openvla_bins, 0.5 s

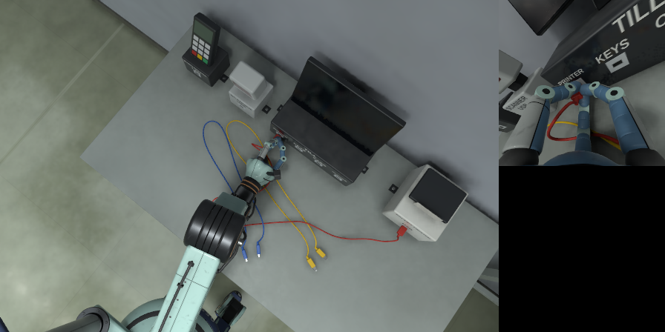R 88 -74 1184, 52 -80 29, 28 48 83, 1, tips 0 -10 145, 3 3 142, -8 9 144. Base. Camera 1199, -2 -17 -99

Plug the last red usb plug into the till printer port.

127 129 127 128 128 128 1 128 126 129 130 129 130 126 129 130 128 128 128
